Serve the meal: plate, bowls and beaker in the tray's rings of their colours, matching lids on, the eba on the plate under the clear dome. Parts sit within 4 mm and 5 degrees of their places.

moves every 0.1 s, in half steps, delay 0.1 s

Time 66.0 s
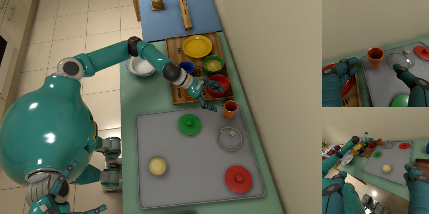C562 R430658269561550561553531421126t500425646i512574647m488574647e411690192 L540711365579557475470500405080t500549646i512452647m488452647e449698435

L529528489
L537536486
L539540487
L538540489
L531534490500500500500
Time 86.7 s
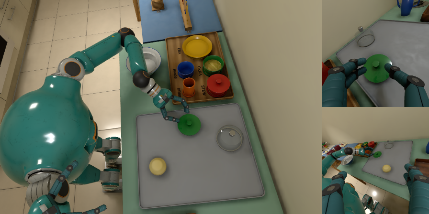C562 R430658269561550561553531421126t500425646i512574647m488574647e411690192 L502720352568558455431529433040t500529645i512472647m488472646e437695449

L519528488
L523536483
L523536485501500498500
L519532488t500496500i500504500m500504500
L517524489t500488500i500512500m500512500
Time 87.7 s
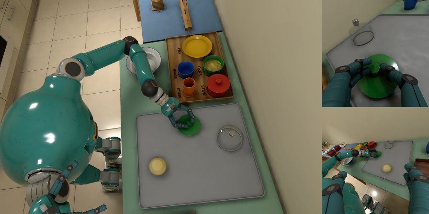C562 R430658269561550561553531421126t500425646i512574647m488574647e411690192 L509731348568557455431529433016t500518645i512485646m488483646e440704443

Lt500490496m500508497
Lt500490496i500506498m500510496
Lt500491497m500512496
hold
hold
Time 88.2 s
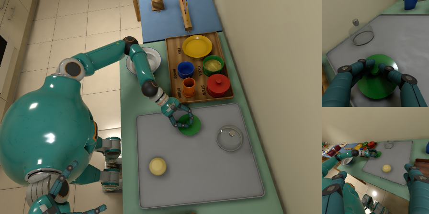C562 R430658269561550561553531421126t500425646i512574647m488574647e411690192 L509731348568557455431529433010t500515644i512492643m488482646e440704443

Lt500491497i500501500m500513496
L502492501
L502480501
L505462510500498500500
L511448523500492500500
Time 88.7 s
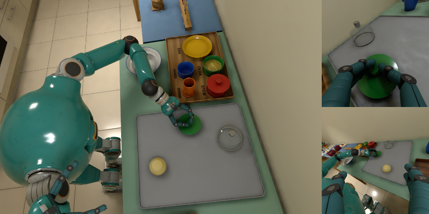C562 R430658269561550561553531421126t500425646i512574647m488574647e411690192 L509728348568557455431529433010t500514644i512493643m488482647e441703443

L519438541500486500500
L527434559500480500500
L533434572500474500500e490448522
L538434578500472500500
L540440583500472500500i500501500m500515495
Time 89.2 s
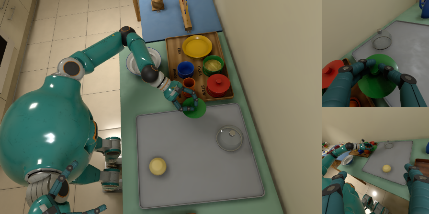C562 R430658269561550561553531421126t500425646i512574647m488574647e411690192 L516711363575557467444529422010t500514644i512493643m488482647e440692447

L542454588500472500500
L547468594500472500500
L547480598502472501500
L547490598500472500500
L547498598500472500500
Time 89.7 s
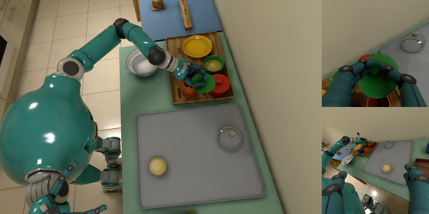C562 R430658269561550561553531421126t500425646i512574647m488574647e411690192 L527701388581558488466529411009t500515645i512494643m488482647e435684452

L547504598500472500500
L547508598501472498500
L546518596501472498500
L542530590502472501500
L535540573502476501500
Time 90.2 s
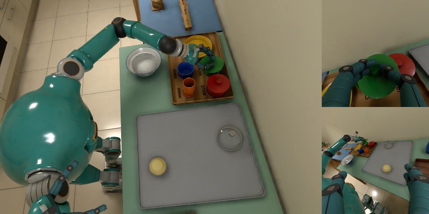C562 R430658269561550561553531421126t500425646i512574647m488574647e411690192 L540705417581557511492529405009t500515645i512494643m488482647e433684454

L528546553500482500500
L516546531501490498500
L505536515501496498500
L500522504500498500500
L500510500
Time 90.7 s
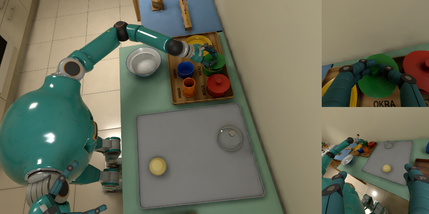C562 R430658269561550561553531421126t500425646i512574647m488574647e411690192 L544715426580557518500530404009t500515645i512494643m488482647e434689453

hold
hold
hold
L498500499503500499500
L496504499
L496508499504500500500
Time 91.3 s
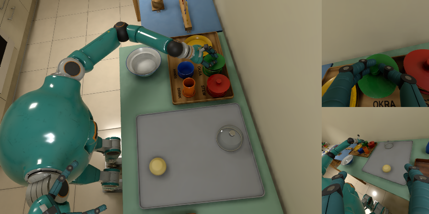C562 R430658269561550561553531421126t500425646i512574647m488574647e411690192 L544716425580557519501531405009t500515645i512494643m488482647e434689453

L498508499
L500508500
L500508500
L500508500
L500508500
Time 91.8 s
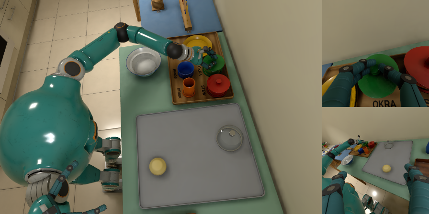C562 R430658269561550561553531421126t500425646i512574647m488574647e411690192 L544718425580556520501532405009t500515645i512494643m488482647e433690453

L500506500
L500504500
L498504499
L498506499
L500500500
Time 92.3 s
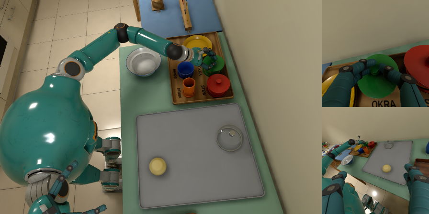C562 R430658269561550561553531421126t500425646i512574647m488574647e411690192 L544719425580556520501532405009t500515645i512494643m488482647e433691453

hold
hold
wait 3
L499500502500502500500t500493498m500512496
L499500502500506500500t500497499m500505499
L499498502500506500500t500501500i500499500m500499500
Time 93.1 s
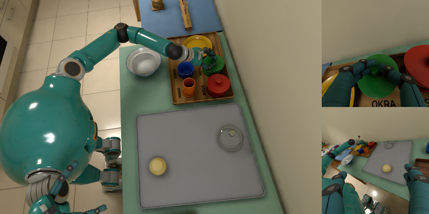C562 R430658269561550561553531421126t500425646i512574647m488574647e411690192 L544719425580556519500532405010t500515645i512494643m488482647e433691453

L500498500500506500500t500502500i500498500m500498500
L500494500500506500500t500503500i500496501m500497500
L500492500500506500500t500504500i500495501m500496500
L500494500t500507500i500488502m500494500
Lt500506500i500487502m500497499
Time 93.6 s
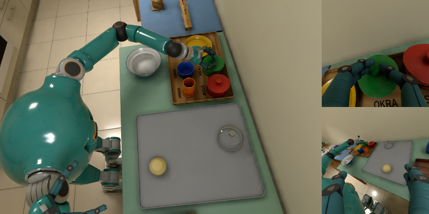C562 R430658269561550561553531421126t500425646i512574647m488574647e411690192 L544718425581556514494532405018t500519645i512489644m488478647e432689454

Lt500505500i500489502
hold
L500498500
L492490499i500498500
L482478496
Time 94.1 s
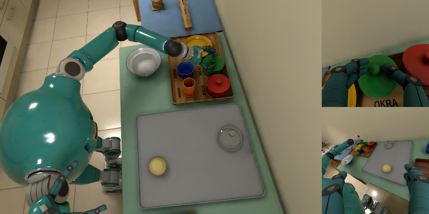C562 R430658269561550561553531421126t500425646i512574647m488574647e411690192 L544718425581556514494532405032t500525645i512477646m488476646e432689454

L470464489i500499500
L460454481498502499500t500505500i500495500m500495500
L450458462497506501500t500513500i500487500m500487500
L443470445497508501500t500521500i500479500m500479500
L444482426497510503500t500525500i500475500m500475500
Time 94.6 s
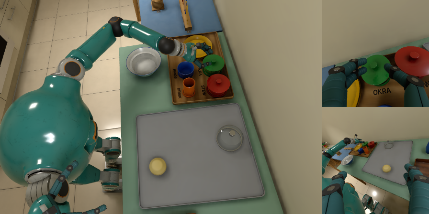C562 R430658269561550561553531421126t500425646i512574647m488574647e411690192 L533708419582557511492531405048t500534645i512468646m488468646e427683458

L446494416497512503500i500481500m500481500
L446500410494514504500
L445500407494514504500
L444498409496512505500
L446496410496512505500
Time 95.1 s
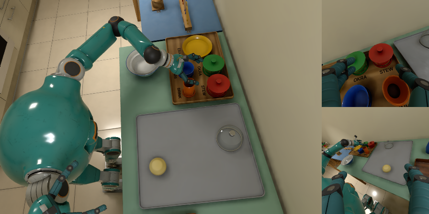C562 R430658269561550561553531421126t500425646i512574647m488574647e411690192 L519706395581559500480527406092t500555645i512446646m488446647e431685455

L446494410496514505500
L446494410497514503500e540504468
L446492410497514503500
L446490410496514505500
L446492410496512505500
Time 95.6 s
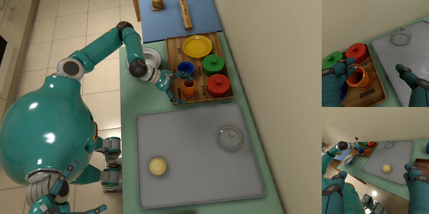C562 R430658269561550561553531421126t500425646i512574647m488574647e411690192 L504705370578561488468523408092t500555645i512446646m488446647e442687446

L446496408496512505500
L446498408496514505500
L446500410496514505500
L446504410498512506500
L444506409498512506500
